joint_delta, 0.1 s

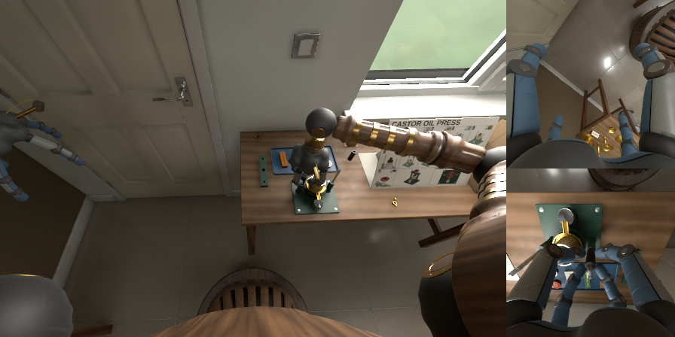R joints 59 71 -106 124 65 -91 24, 516 -219 133, -2 -3 -100, 71 70 -4, 32, tips 0 -26 179, 26 0 179, 0 26 179, -26 0 179. L joints -90 -66 109 111 73 -115 103, 500 609 315, 0 0 -100, 0 -100 0, 195, tips 0 110 179, 110 0 179, 0 -110 179, -110 0 179. Torso joints 384. Base. Camera 105 -2 855, 54 -3 -84, -5 -100 0

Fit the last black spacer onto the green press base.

R499509522511520483511509t500495500i506500500m500505500r495500500 B500500500
